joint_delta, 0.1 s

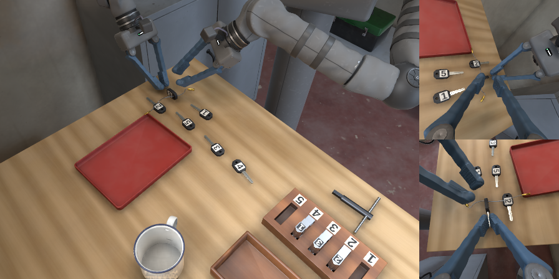R joints 88 91 -104 124 -91 56 -58, 407 -324 922, 24 52 -82, 91 -42 0, 1. L joints 66 3 -80 109 -157 76 37, 411 -263 974, 25 -69 -68, -75 -58 31, 20. Camera 1046 7 1586, -59 -18 -78, -32 95 3

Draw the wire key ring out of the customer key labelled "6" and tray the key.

R500500500500500500500499
